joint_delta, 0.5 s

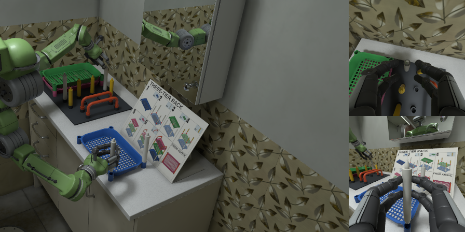R joints 82 -51 58 82 130 -119 39, 356 -365 160, 97 25 0, 25 -97 1, 13, tips 18 -13 146, 18 15 146, -18 15 146, -18 -14 146. L joints -2 33 36 45 153 92 -117, 791 176 198, 61 -2 -79, -3 -100 0, 34, tips 19 25 147, 18 -25 147, -18 -25 147, -18 25 147. Torso joints 744. Base. Camera -521 -1215 1142, 70 47 -54, 62 -77 14

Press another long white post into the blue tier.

R502503499498501497503487t500526486i500461475m500462475r500536478 L500500500500500500500499t500500500i500501500m500500500r500500500 B500500500
